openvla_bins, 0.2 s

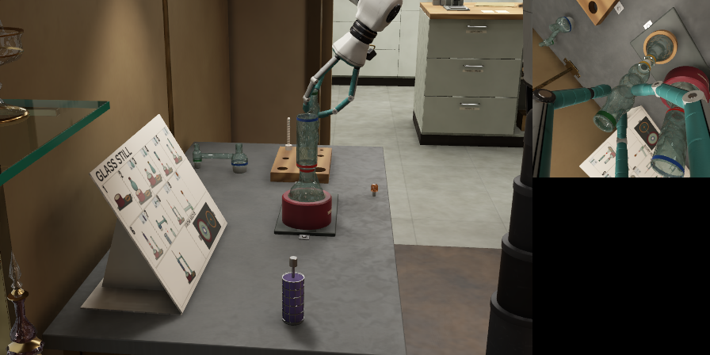R 114 -167 1705, -50 76 41, 18 56 -81, 32, tips 0 -22 199, 19 11 199, -20 13 199. Base. Camera 648, -1 -95 -33

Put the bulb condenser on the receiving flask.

128 130 129 127 128 128 26 128 128 128 128 128 128 128 128 128 128 128 128
